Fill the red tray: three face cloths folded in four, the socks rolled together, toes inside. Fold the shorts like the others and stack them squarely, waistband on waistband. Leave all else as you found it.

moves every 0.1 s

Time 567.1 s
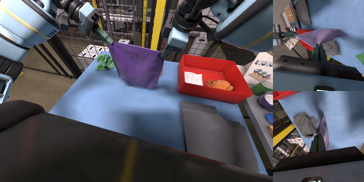C555 R531554340488594531474528407003e599526281 L475549355569571486444566550003e393544309 E514554

hold
hold
hold
hold
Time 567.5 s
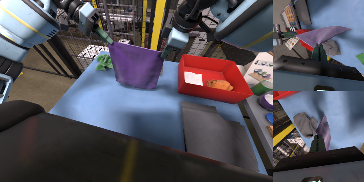C555 R531554340487594532474528407003e599526281 L475549355569571486444566550003e393544309 E514554

hold
hold
hold
hold
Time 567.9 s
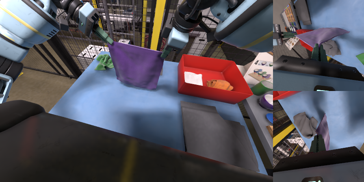C555 R531554340487594532474528407003e599526281 L475549355569571486444566550003e393544309 E514554

hold
hold
hold
hold
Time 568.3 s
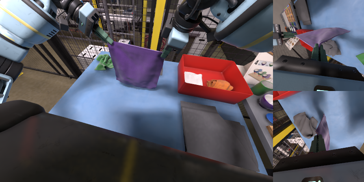C555 R531554340487594532474528407003e599526281 L475549355569571486444566550003e393544309 E514554

hold
hold
hold
hold
